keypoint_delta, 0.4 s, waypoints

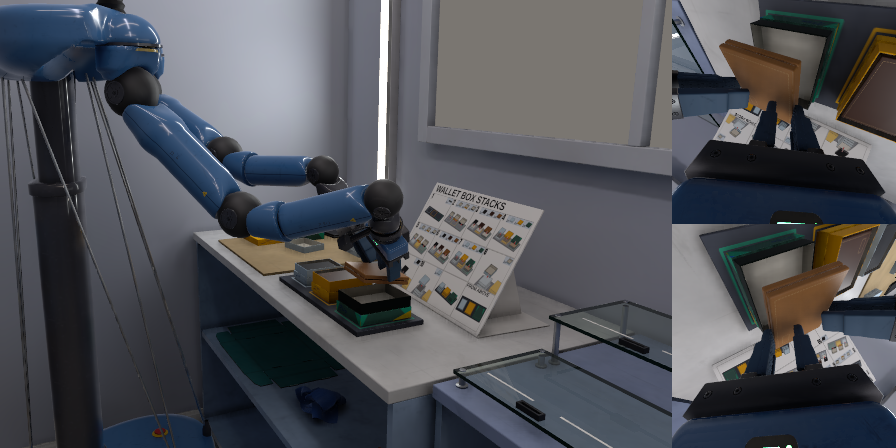R 118 382 1304, 12 79 60, -47 -49 74, 28. L 81 376 1381, 49 84 -23, -27 40 88, 23. Base. Camera 513, 0 21 98, 100 -1 0

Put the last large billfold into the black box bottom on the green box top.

R497500506497496505501499498 L498497499504497492501499501
